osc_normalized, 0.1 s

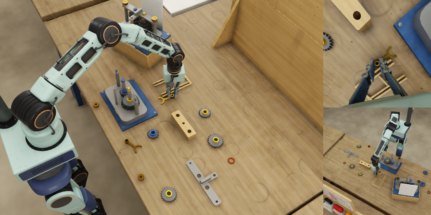R 628 79 30, -1 0 -100, -91 42 1, 17. Base. Camera 86 -751 1301, 29 50 -81, 87 -50 0

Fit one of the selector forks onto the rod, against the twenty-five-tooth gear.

[-0.016, 0.004, 0.086, 0.001, 0.000, 0.043, 1.00, 0.000, 0.000, 0.000]
